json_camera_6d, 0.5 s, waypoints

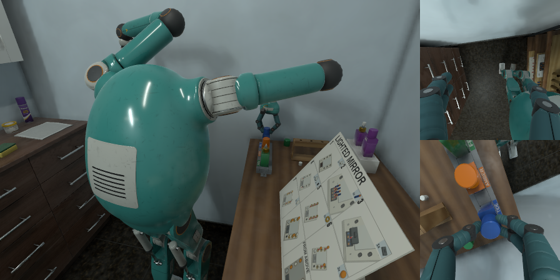R 275 -48 1083, 0 89 46, -82 -26 51, 21, tips 0 -21 144, 12 17 145, -12 18 145. L -370 -267 1098, 3 89 45, 91 16 -39, 126, tips 0 75 145, 12 -74 147, -12 -74 147. Base. Camera 559, -3 -90 -45
{"right": {"position": [0.275, -0.048, 1.083], "rotation": [-0.567, 0.377, -0.732, -0.824, -0.258, 0.505], "gripper": 0.021, "thumb": [0.000, -0.021, 0.144], "index": [0.012, 0.017, 0.145], "middle": [-0.012, 0.018, 0.145]}, "left": {"position": [-0.370, -0.267, 1.098], "rotation": [0.416, -0.418, 0.808, 0.909, 0.160, -0.385], "gripper": 0.126, "thumb": [0.000, 0.075, 0.145], "index": [0.012, -0.074, 0.147], "middle": [-0.012, -0.074, 0.147]}, "base": [0.000, 0.000, 0.000]}

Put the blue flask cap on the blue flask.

{"right": {"position": [0.275, -0.047, 1.081], "rotation": [-0.569, 0.367, -0.736, -0.823, -0.255, 0.508], "gripper": 0.007, "thumb": [0.000, -0.009, 0.140], "index": [0.012, 0.009, 0.143], "middle": [-0.012, 0.010, 0.143]}, "left": {"position": [-0.369, -0.268, 1.098], "rotation": [0.417, -0.414, 0.809, 0.909, 0.164, -0.384], "gripper": 0.126, "thumb": [0.000, 0.075, 0.145], "index": [0.012, -0.074, 0.147], "middle": [-0.012, -0.074, 0.147]}, "base": [0.000, 0.000, 0.000]}
